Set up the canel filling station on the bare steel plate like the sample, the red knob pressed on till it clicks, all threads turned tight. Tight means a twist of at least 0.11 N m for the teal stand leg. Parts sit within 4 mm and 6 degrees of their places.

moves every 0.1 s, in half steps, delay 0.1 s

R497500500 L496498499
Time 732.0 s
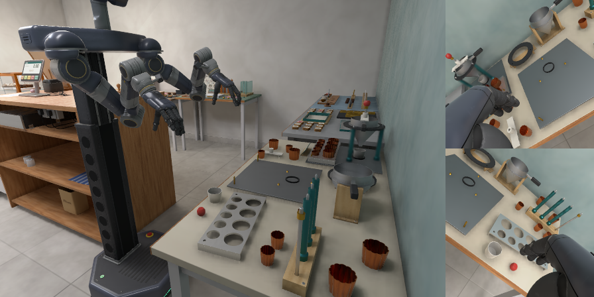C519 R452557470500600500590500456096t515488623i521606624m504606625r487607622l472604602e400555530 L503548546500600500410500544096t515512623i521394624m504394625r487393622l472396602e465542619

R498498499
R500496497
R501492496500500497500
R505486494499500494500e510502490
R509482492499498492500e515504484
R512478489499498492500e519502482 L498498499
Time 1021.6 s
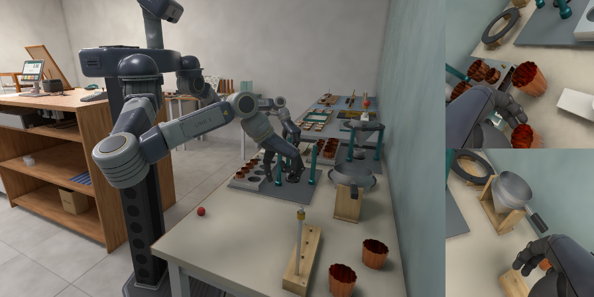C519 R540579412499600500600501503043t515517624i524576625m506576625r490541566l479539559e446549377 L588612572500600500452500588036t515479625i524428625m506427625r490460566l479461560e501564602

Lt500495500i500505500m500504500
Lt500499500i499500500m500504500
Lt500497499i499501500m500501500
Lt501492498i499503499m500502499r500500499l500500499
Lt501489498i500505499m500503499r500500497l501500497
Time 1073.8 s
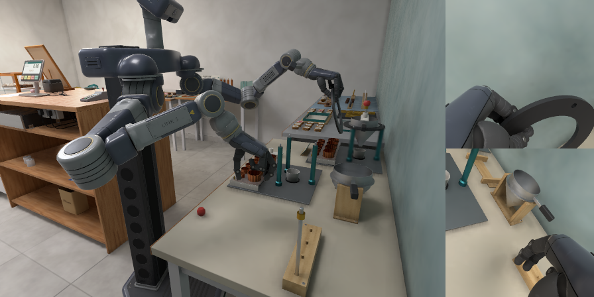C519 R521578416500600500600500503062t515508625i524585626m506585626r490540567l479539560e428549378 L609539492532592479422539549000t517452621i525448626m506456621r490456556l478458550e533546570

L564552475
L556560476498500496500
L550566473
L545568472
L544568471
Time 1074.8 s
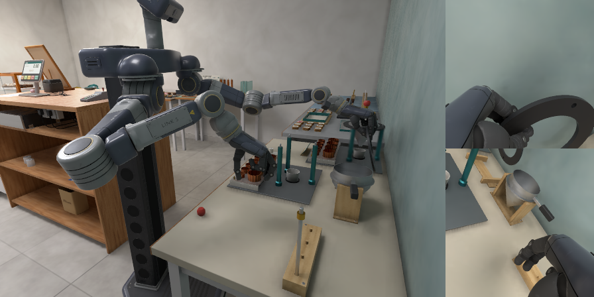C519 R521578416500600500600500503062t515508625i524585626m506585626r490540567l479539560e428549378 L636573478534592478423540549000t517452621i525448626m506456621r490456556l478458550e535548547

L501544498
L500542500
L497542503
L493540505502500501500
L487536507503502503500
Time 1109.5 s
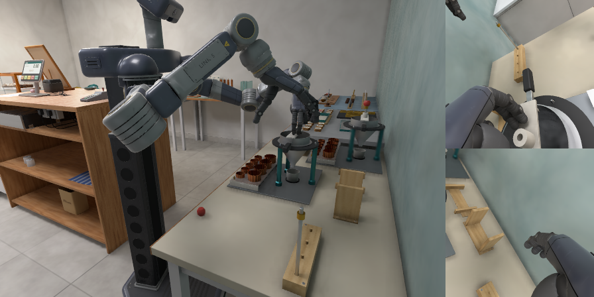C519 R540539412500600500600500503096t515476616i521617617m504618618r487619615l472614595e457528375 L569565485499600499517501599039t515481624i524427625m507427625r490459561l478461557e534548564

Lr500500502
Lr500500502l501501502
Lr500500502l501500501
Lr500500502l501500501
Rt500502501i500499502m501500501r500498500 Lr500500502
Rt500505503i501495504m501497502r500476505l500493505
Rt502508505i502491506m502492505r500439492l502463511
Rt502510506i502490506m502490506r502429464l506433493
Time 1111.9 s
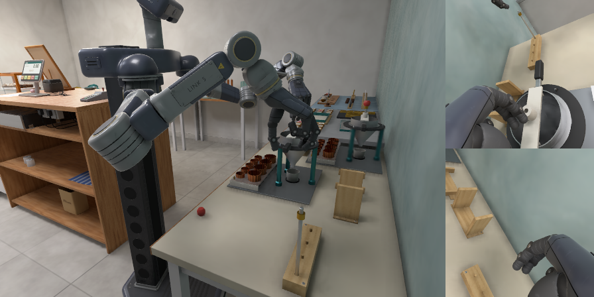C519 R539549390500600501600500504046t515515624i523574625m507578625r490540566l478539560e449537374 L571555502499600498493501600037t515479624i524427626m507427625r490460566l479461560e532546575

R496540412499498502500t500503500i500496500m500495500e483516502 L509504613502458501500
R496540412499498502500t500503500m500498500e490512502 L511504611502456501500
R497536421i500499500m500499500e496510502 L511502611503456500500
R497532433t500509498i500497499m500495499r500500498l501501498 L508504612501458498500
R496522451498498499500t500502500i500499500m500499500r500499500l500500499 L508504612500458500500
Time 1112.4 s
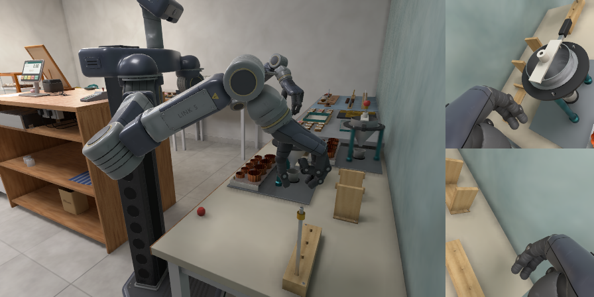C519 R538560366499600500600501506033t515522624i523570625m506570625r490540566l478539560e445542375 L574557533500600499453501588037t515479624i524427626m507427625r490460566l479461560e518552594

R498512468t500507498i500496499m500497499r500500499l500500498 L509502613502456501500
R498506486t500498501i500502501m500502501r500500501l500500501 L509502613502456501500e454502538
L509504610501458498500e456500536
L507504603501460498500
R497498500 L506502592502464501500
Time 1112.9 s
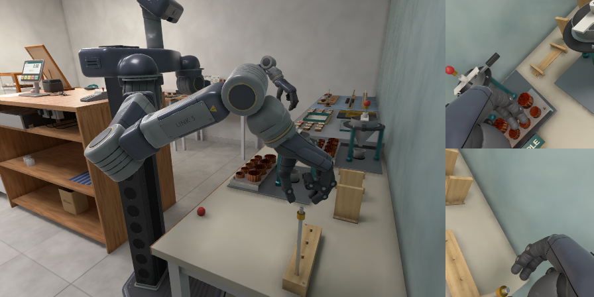C519 R538563360500600500600500507030t515525624i523570626m506569625r490540566l479539560e445544375 L577558563500600499422501562037t515479624i524427626m507427625r490460566l479461560e505555605

L505500571502474501500
L504500547501482498500
L502500522
hold
L497498500
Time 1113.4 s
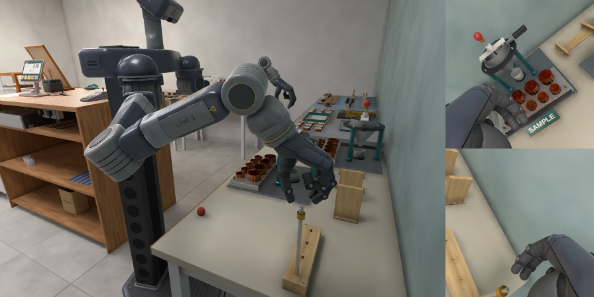C519 R538563360500600500600500507030t515524625i523570626m506569626r490540566l479539560e445544375 L579558577500600499412501547037t515479624i524427626m507427625r490460566l479461560e500556609

hold
hold
hold
L498500499
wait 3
R497510500
R497522500
R497532500
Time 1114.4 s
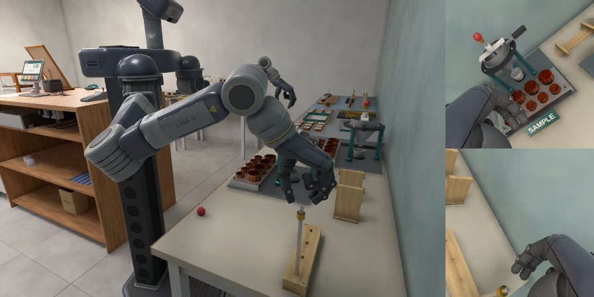C519 R538564360500600500600500507030t515524625i523570626m506569626r490540566l479539560e445544375 L579558577500600499412501547037t515479624i524427626m507427625r490460566l479461560e500556609

R499534502t500505500i500495500m500495500
R499530502t500506500i500494500
R497524500t500506500i500494500m500494500
R497514500t500505500i500494500m500494500
Rt500504500i500494500m500494500
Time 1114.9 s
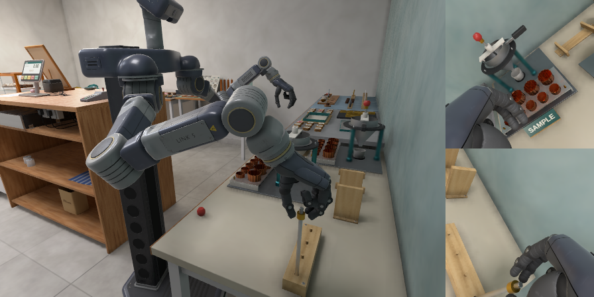C519 R538573360500600500600500507020t515530625i523564626m506564626r490540566l479539560e444550377 L579558577500600499412500547037t515479624i524427626m507427625r490460566l479461560e500556609

Rt500505500i500493500m500494500
Rt500505500i500493500m500494500
Rt500501499i500497499m500499499
Rt500506498i499497498m500498498r500500499l500500499
Rt501511496i499496497m499496497r500500497l500500497
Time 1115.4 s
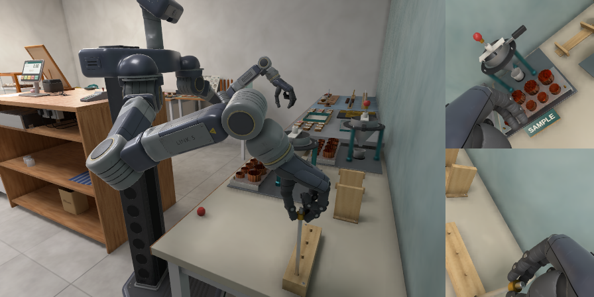C519 R538573360500600500600500507010t515532625i524557626m507557626r490540566l479539560e444550377 L579558577500600499412501547037t515479624i524427626m507427625r490460566l479461560e500556609

Rt501514496i499494498m499495498l501500497
R499494502t501512496r500500497
R499480502r500500497l501501498e501484496
R497462500l501501498e503474493
R496438502i498493497r500500497l500500498e510464490
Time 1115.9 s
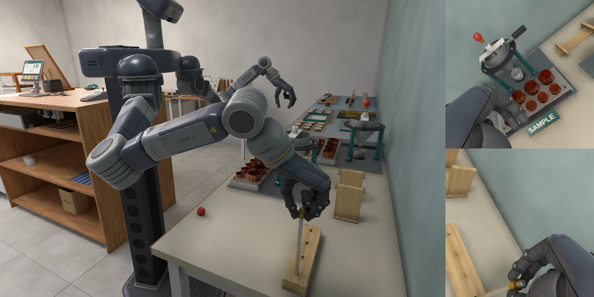C519 R538572360500600500600500507007t515535624i524558626m506557625r490540562l479539556e444549377 L579558577500600499412500547037t515479624i524427626m507427625r490460566l479461560e500555609

R501418511r500500497l500500498e516456490
R507416536500494500500e520454491
R513424564500488500500t501510497r500501498l500501498e528460494
R517432581500484500500e532466498
R518436586500482500500e536466500
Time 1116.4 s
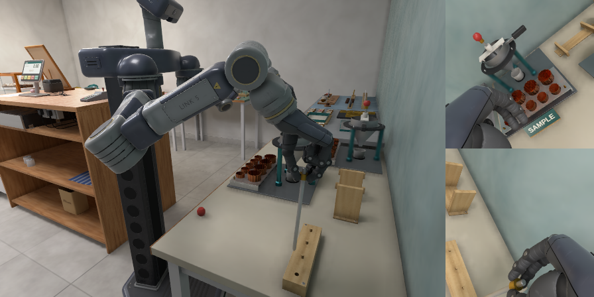C519 R540552367500600500599500511007t515535624i524558625m506557625r490540558l479540553e448538374 L579558577500600500412500547037t515479624i524427626m507427625r490460566l479461560e500556609

R518440586500482500500r499501498l500501499e542464503
R518440586500484500500e545462505
R517440588500484500500e545462508
R517442588500482500500r500502499e548458510
R518444589500482500500e551460516
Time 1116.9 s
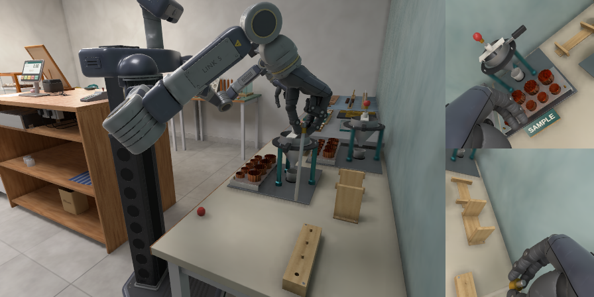C519 R546536391500600499596500527007t515535624i524558625m506557625r490542556l478542551e458528375 L579558577500600499412500547037t515479624i524427626m507427625r490460566l479461560e500555609

R518446589500482500500e553460520
R520448590500482500500e557460525
R520454593500482500500e560460531
R520460596500480500500e558466534
R519464598500480500500e557466538
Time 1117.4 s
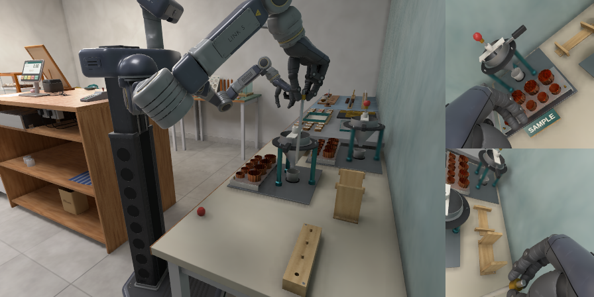C519 R552522416500600498590501544007t515535624i524558625m506557625r490543556l478542551e473517381 L579558577500600499412500547037t515479624i524427626m507427625r490460566l479461560e500555609

R521470599500480500500
R519476600500480500500
R521482602500480500500
R521486602498480499500e553478555
R521490602500480497500e549478557
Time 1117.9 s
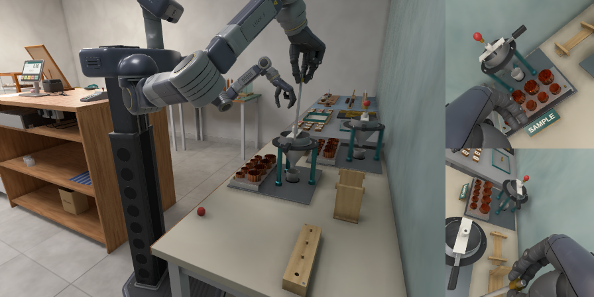C519 R559514444499600498580502560007t515535624i524558625m506557625r490543556l478542551e489509393 L579558577500600499412500547037t515479624i524427626m507427625r490460566l479461560e500555609

R521492602501480498500e549486563
R521494602500480500500e549488570
R519496600500480500500e545488575
R517496593501482498500e538490571
R516498579500484497500
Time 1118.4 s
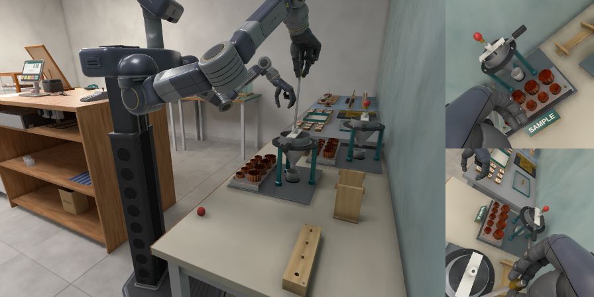C519 R566513472500600497567503574007t515535624i524558625m506557625r490543556l478542551e502504411 L579558577500600499412501547037t515479624i524427626m507427625r490460566l479461560e500556609

R509506553498488499500
R503514528500494500500
R499510507
R498502499
R497498497501500498500
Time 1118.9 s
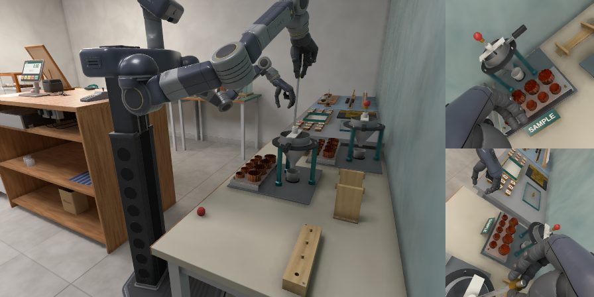C519 R569515486500600496560503580007t515535624i524558625m506557625r490543556l478542551e507504421 L579558577500600499412501547037t515479624i524427626m507427625r490460566l479461560e500556609

hold
hold
hold
hold
R497500495
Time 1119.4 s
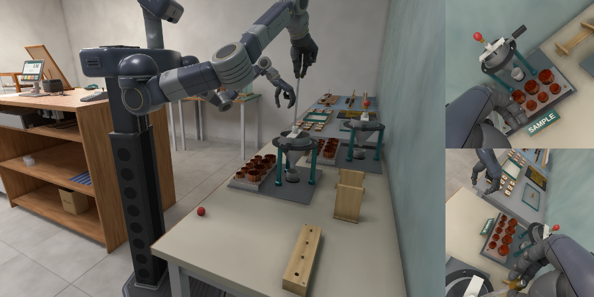C519 R569515486501600497559502580007t515535624i524558625m506557625r490543556l478542551e507505421 L579558577500600499412501547037t515479624i524427626m507427625r490460566l479461560e500556609

R495498493
hold
hold
hold
R500502503
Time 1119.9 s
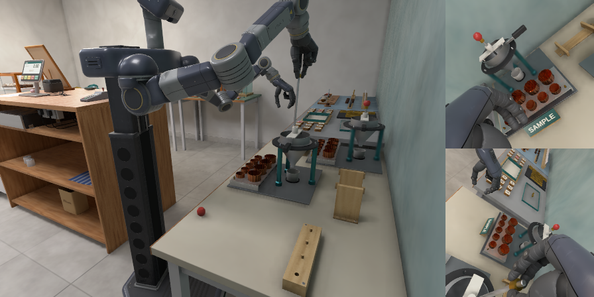C519 R569515485501600497560502580007t515535624i524558625m506557625r490543556l478542551e507505421 L579558577500600499412501547037t515479624i524427626m507427625r490460566l479461560e500556609

R503504505
R502504504
R500502503
hold
R496500499
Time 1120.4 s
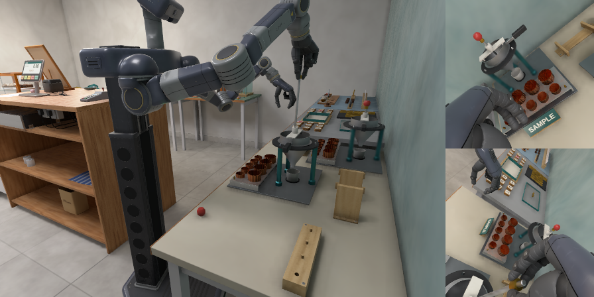C519 R570516487501600497560502580007t515535624i524558625m506557625r490543556l478542551e508505422 L579558577500600499412501547037t515479624i524427626m507427625r490460566l479461560e500556609

R496506499
R497512497
R497510497t500510497i498492497m501496498
hold
hold
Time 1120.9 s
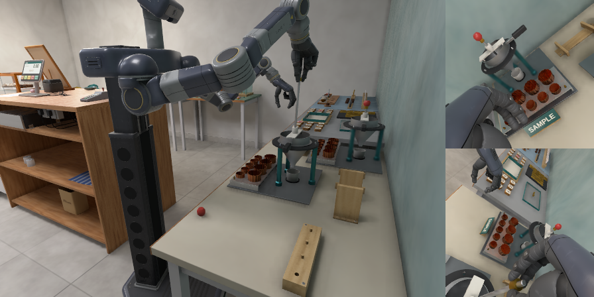C519 R570518487501600497560502580007t515535624i524558625m506557625r490543556l478542551e508507421 L579558577500600499412501547037t515479624i524427626m507427625r490460566l479461560e500556609

hold
R494510495501500498500
R492524491503500497500
R492532491504500498500
R492534491504500498500e494526475
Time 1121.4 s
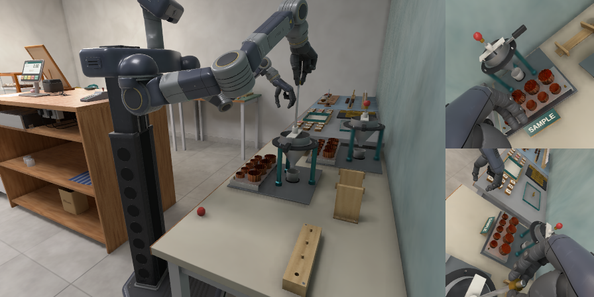C519 R569522486502600498559500580008t515535624i523558625m507557625r490543556l478542551e507509419 L579558577500600499412501547037t515479624i524427626m507427625r490460566l479461560e500556609

R494546495e495528478
R495560496501500498500e495538478
R497574497e497548482
R497580497e495550483
R497578497e496546486
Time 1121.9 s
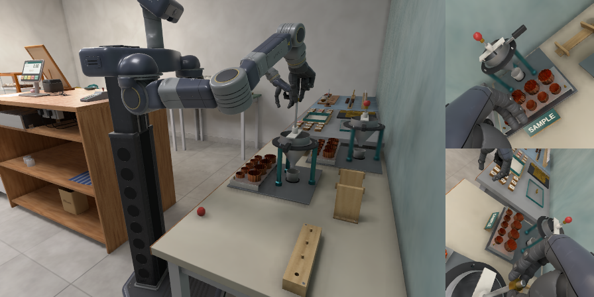C519 R569538485503600500559499580008t515535624i523558625m507557625r490543556l478542551e506519412 L579558577500600499412501547037t515479624i524427626m507427625r490460566l479461560e500555609

R496570499
R496554499
R497534497
R498522499
R497516500
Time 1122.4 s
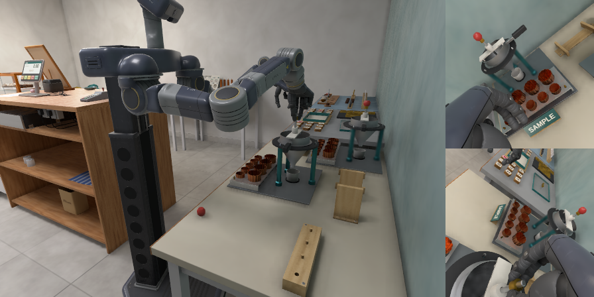C519 R569554485503600500560499580008t515535624i523558625m507557625r490543556l478542551e504529409 L579558577500600499412501547037t515479624i524427626m507427625r490460566l479461560e500555609

hold
R497500497
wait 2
R498500499
R498502499t501508498i499494498m500497499
Rt500503499i500498499m500499499
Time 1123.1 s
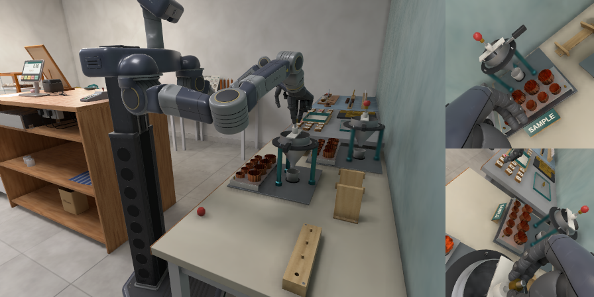C519 R569556485503600500560499580008t515535624i523558625m507557625r490543556l478542551e504531409 L579558577500600499412501547037t515479624i524427626m507427625r490460566l479461560e500555609

Rt500499500i500501500m500501500
Rt500498500i500502500m500502500
Rt500497500i499503500m500503500
Rt500496500i500504500m500504500
Rt500492500i500509500m500510500r500498504l500499502
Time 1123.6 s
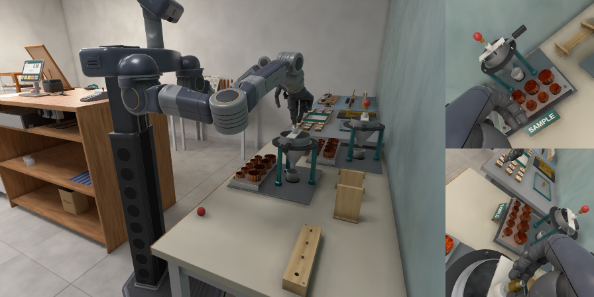C519 R569556485503600500560499580013t515532624i524560625m507559625r490543556l478542551e504531409 L579558577500600499412501547037t515479624i524427626m507427625r490460566l479461560e500555609

Rt500494500m500508500l501498505
Rr500498507l500499504
Rr500500504
Rr500500504l500500502
Rr500500502
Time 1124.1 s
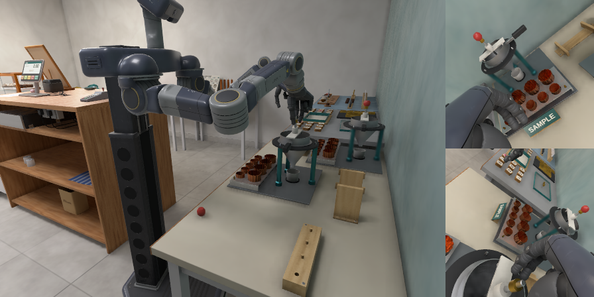C519 R569556485503600500560499580029t515525624i524569625m507569625r490541562l478540556e504531409 L579558577500600499412501547037t515479624i524427626m507427625r490460566l479461560e500555609

Rr500500502l500500502
Rr500500502
Rl501500501
R498496499r500499501
R498480499l501500501
R497460497t500496500i500504500m500505500l500499501
R489438494500498500500t500495500i500505500m500506500e505462504
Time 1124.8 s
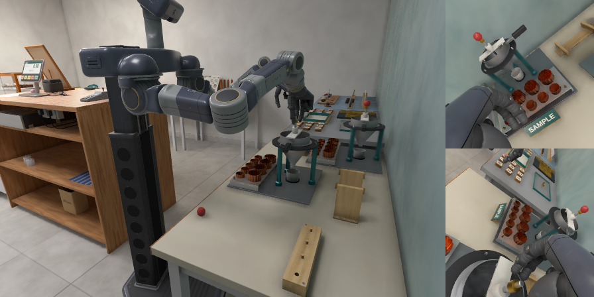C519 R569554485503600500559499580029t515525624i524569625m507569625r490540566l479540559e505530410 L579558577500600499412501547037t515479624i524427626m507427625r490460566l479461560e500555609

R480428489500494500500e501462498
R453464470500486500500e483490471
R425512453500478500500
R413540443500474500500
R411544444502472501500
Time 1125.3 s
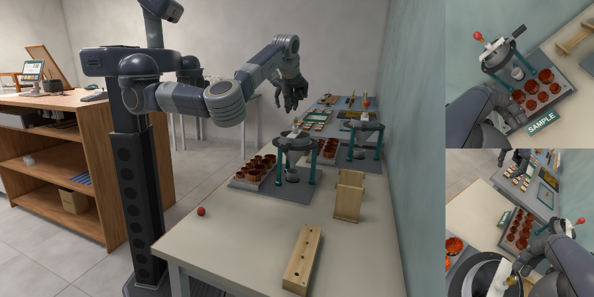C519 R560545480503600500551499586039t515520624i524574625m507574625r490540566l478539559e501527403 L579559577500600499412501547037t515479624i524427626m507427625r490460566l479461560e500556609

R412548447500472503500
R413548448499474502500e441552455
R413552448499474502500e434550457
R415554449500474503500e431556465
R415556449500474503500e427554469
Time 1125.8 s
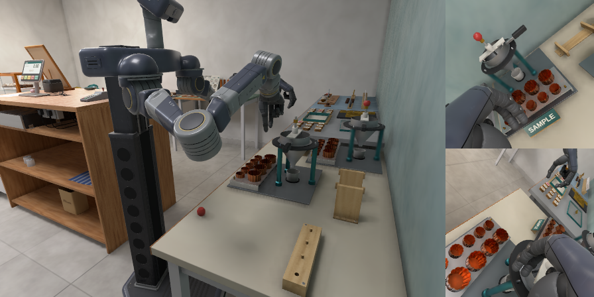C519 R536558465503600500528499596039t515520624i524574625m507574625r490540566l478539559e484542389 L579558577500600499412501547037t515479624i524427626m507427625r490460566l479461560e500555609

R418558449499474502500
R421560452499474502500
R422562453500476503500
R424564454500476503500
R426568455499476502500e413544502
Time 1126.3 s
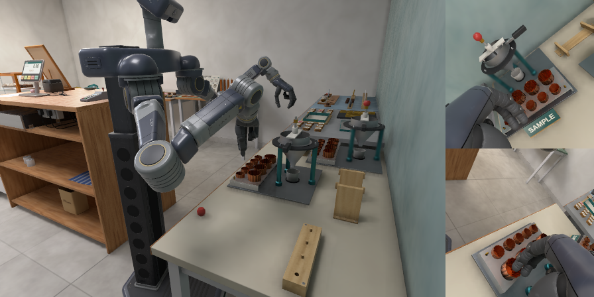C519 R514574452502600501505499600039t515520624i524574625m507574625r490540566l478539559e462558384 L579558577500600499412501547037t515479624i524427626m507427625r490460566l479461560e500555609

R428568455499478502500e413538507
R428568455499478502500e413536512
R427570457499478502500e413514507
R430568456499478502500e413494499
R433562459500478500500e423490503
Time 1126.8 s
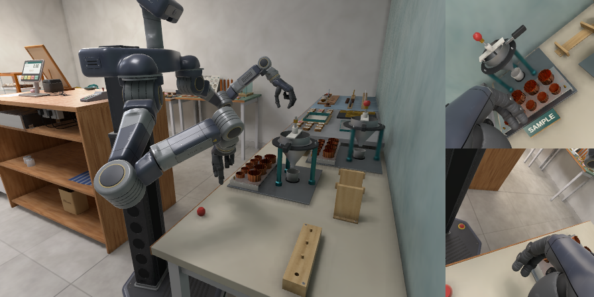C519 R494593440501600501483499599039t515520624i524574625m507574625r490540566l478539559e437568386 L579558577500600499412501547037t515479624i524427626m507427625r490460566l479461560e500555608

R440556462500480500500e437476495
R456542472499486502500e457474493
R469528481499492502500e473486499
R483514492
R494504498498498499500
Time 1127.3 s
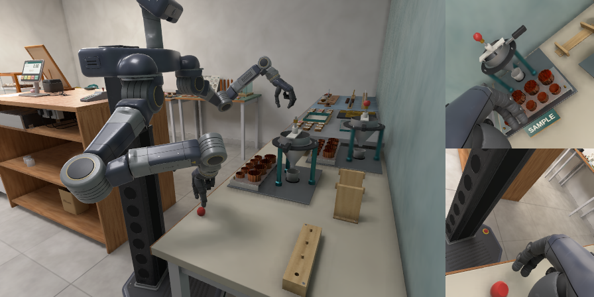C519 R481607432500600501469499595039t515520624i524574625m507574625r490540566l478539559e420563386 L579558577500600499412501547037t515479624i524427626m507427625r490460566l479461560e500555608

hold
hold
hold
hold
R500500500
R502500501
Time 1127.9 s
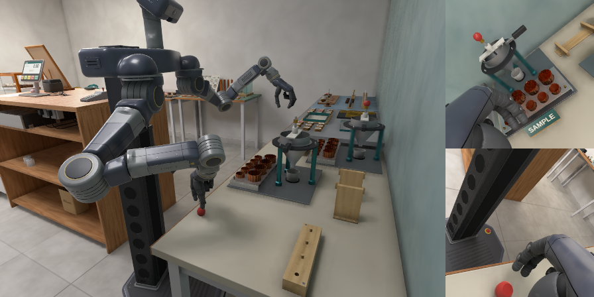C519 R480607432500600500468500595039t515520624i524574625m507574625r490540566l478539559e420563386 L579558577500600499412501547037t515479624i524427626m507427625r490460566l479461560e500555608

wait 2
R497498500
hold
R497508500
R497526500
R497538500t500505500i500495500m499495500
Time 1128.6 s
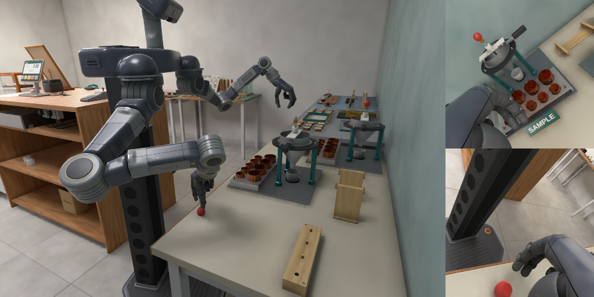C519 R480608432501600500468500595039t515520624i524574625m507574625r490540566l478539559e420563387 L579558577500600499412501547037t515479624i524427626m507427625r490460566l479461560e500555608

R497538500
R497528500499500502500t500505500i500495500m500495500
Rt500504500i500495500m500496500
Rt500504500i500495500m500496500
Rt500504500i500495500m500495500
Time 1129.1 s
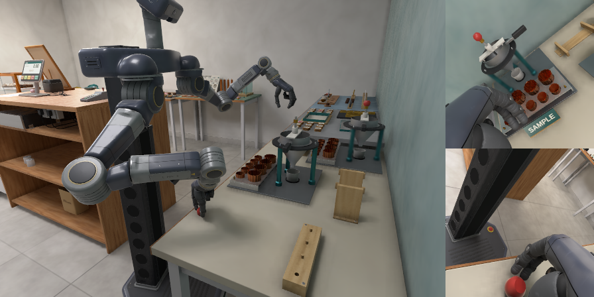C519 R480616432499600500468500595027t515526624i524568625m506568625r490540566l478539559e420566388 L579558577500600499412501547037t515479624i524427626m507427625r490460566l479461560e500555608

Rt500504500i500495500m500495500
Rt500501500i500499500m501500500
Rt501513497i499495498m500496498r500500499l501500499
Rt503525491i498489496m499490495r500500497l501500497
Rt504532487i498485494m499485493
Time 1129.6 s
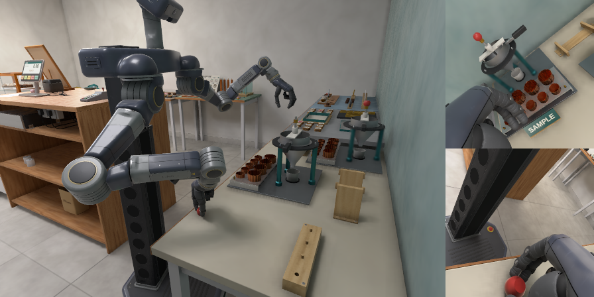C519 R480616432500600500468500595021t515529624i524564625m507565625r490540566l479539559e420566388 L579558577500600499412501547037t515479624i524427626m507427625r490460566l479461560e500555608

R500490500r500500497l501500497
R500474500i497483494m500484494r500500497
R505450504r500500497l500500498
R515426507r500500497l500500498
R525410510e549472471
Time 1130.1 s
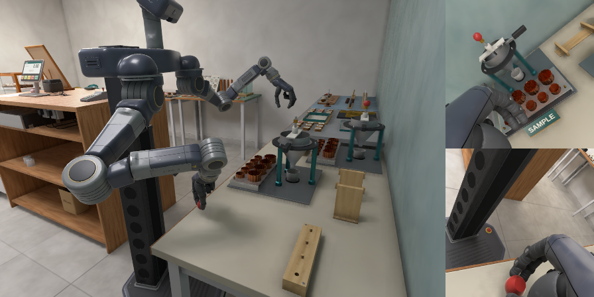C519 R481608432500600500468500595019t515530624i524563625m507565625r490540561l479539555e421565387 L579558577500600499412501547037t515479624i524427626m507427625r490460566l479461560e500555608

R531404512502502501500r500501497l500501498e559460465
R541404520502506501500e568438460
R553412530500510500500e582434466
R565424540501512498500r499501499l500501499e590450480
R574438549501516498500e597462494
